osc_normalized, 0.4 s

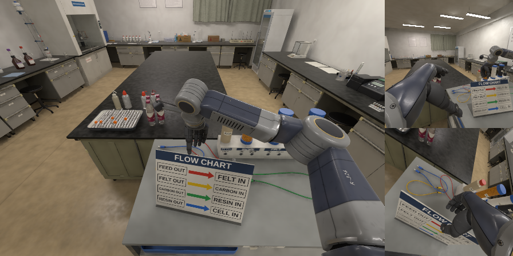R 512 9 311, -25 5 -97, 95 -18 -26, 42, tips 15 18 124, 21 75 126, 4 75 125, -12 76 122, -27 78 109. L 261 442 451, 36 -71 -61, -86 0 -50, 96, tips 15 12 123, 21 -106 124, 4 -106 125, -13 -107 122, -28 -104 102. Base. Head 0 38. Camera 120 2 704, 79 0 -61, 1 -100 0

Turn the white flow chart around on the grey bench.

[0.010, -0.087, -0.005, 0.000, 0.000, 0.000, 0.13, 0.000, 0.000, 0.000, 0.000, 0.000, 0.000, 0.000, 0.000, 0.000, 0.000, 0.000, 0.000, 0.000, 0.000, 0.000, 0.000, 0.002, -0.001, 0.000, 0.000, 0.000, -1.00, 0.000, 0.000, 0.000, 0.000, 0.000, 0.000, 0.000, 0.000, 0.000, 0.000, 0.000, 0.000, 0.000, 0.000, 0.000, 0.000, 0.000, 0.000, 0.000, 0.000]
